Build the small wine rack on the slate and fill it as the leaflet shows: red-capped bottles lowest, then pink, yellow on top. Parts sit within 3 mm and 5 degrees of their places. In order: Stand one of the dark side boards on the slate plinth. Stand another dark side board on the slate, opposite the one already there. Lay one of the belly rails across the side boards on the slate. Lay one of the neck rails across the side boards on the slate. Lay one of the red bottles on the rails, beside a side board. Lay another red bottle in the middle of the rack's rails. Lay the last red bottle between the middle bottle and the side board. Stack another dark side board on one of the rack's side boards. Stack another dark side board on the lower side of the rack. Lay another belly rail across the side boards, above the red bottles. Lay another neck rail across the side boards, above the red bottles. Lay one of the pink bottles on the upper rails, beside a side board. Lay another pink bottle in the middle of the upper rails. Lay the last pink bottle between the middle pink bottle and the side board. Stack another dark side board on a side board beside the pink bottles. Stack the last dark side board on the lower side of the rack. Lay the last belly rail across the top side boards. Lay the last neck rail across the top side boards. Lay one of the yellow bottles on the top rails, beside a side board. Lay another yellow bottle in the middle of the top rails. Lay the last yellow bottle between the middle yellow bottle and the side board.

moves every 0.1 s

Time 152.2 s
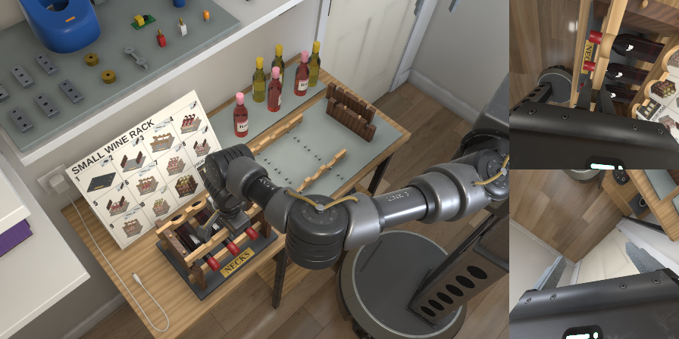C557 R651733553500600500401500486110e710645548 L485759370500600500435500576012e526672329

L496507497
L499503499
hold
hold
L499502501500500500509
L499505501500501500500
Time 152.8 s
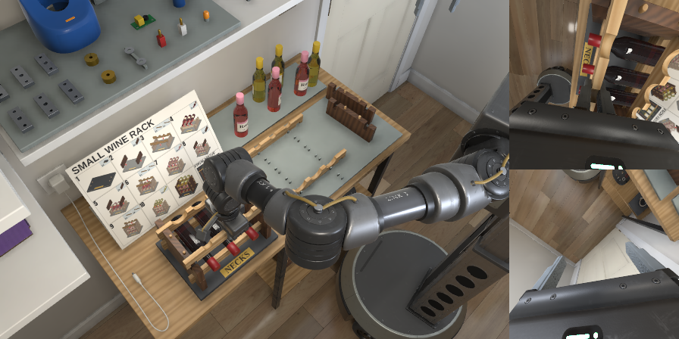C557 R651733553500600500401500486110e710645548 L484761369500600500435500576012e526673330

L499509500501501500500
L500511499501500499509
L500511499501500499509
L500510500502500499509
L500508500502500499509
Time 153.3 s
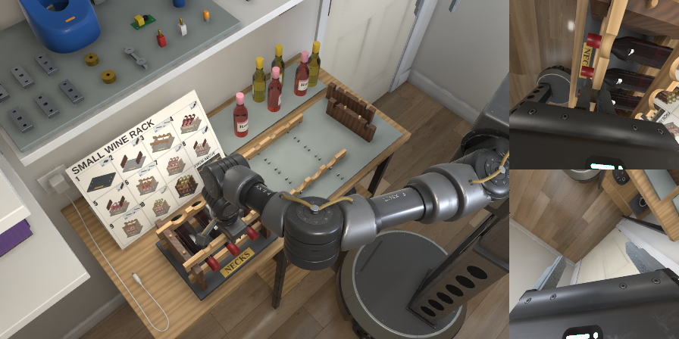C557 R651733553500600500401500486110e710645548 L483766369501600501436500577012e525675330

L500506500502500498509
hold
L501502501
L502501502500500500509
L502501502
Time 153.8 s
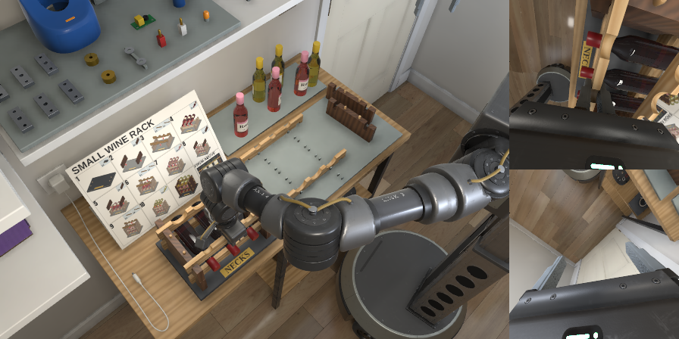C557 R651733553500600500401500486110e710645548 L484768369503600503436500576012e525677330

L501501501501501499500
L500502500
L499503499500500500509
L498503499499500501500
L499503499498500502500
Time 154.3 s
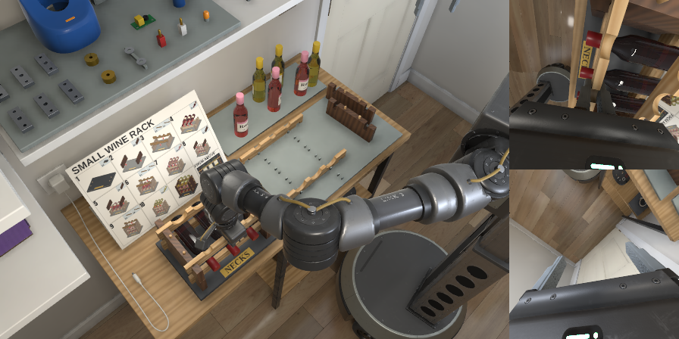C557 R651733553500600500401500486110e710645548 L484770369503600503436500577012e525677331

Le500505499
L500502500
L501501501500500501500
L501501502
L502501502499501501500
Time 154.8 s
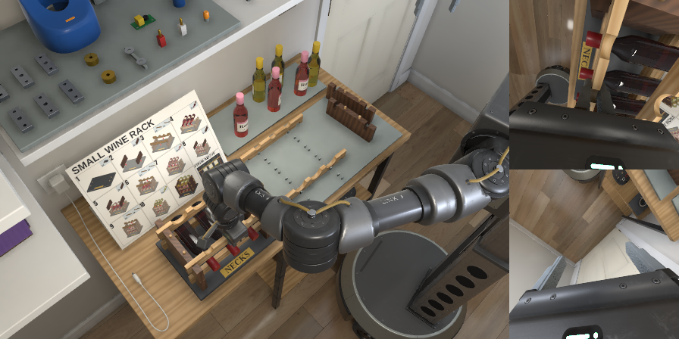C557 R651733553500600500401500486110e710645548 L484771369501600502435499576012e525679330

L501501501
L500502500499500501500
L499504499
L499505499
hold
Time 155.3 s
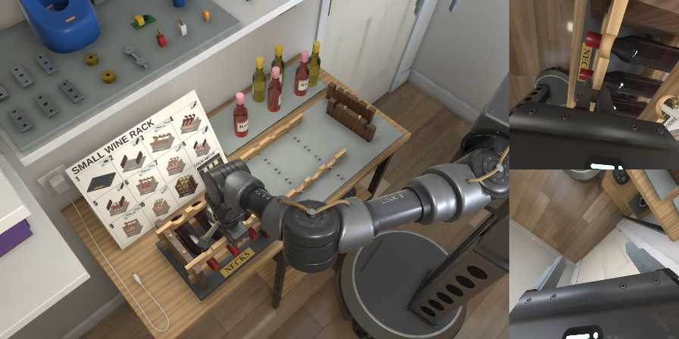C557 R651733553500600500401500486110e710645548 L484772369500600501436500576012e525679330

L500502500499501501500
hold
L500501500500500500509
L500501500500500500509
hold
hold
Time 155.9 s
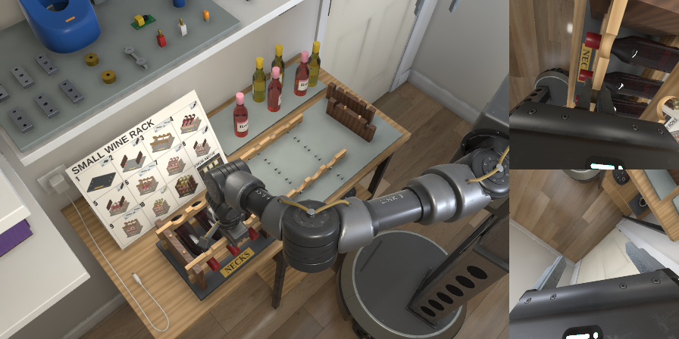C557 R652733553500600500401500486110e710645548 L484772369499600500436500577012e525679331

hold
L500501500500500500510
hold
hold
hold
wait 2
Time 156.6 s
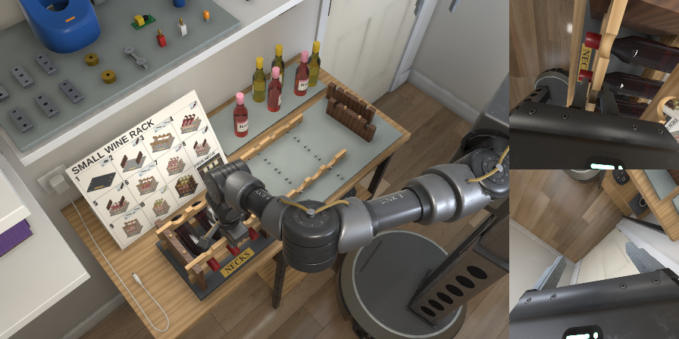C557 R651733553500600500401500486110e710645548 L484773369499600500436500577022e525679331

L500497500500500500526
L500494500
L500487500
L500480500
L500472504501501500500
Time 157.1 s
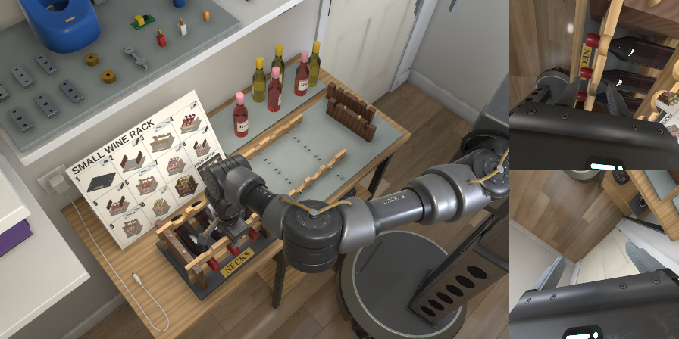C557 R651733553500600500401500486110e710645548 L484766369499600500436499577048e525678330

L500469509501503501500
L500471517501506503500
L501476525502509504500
L501484535503511505500
L501489543503513507500
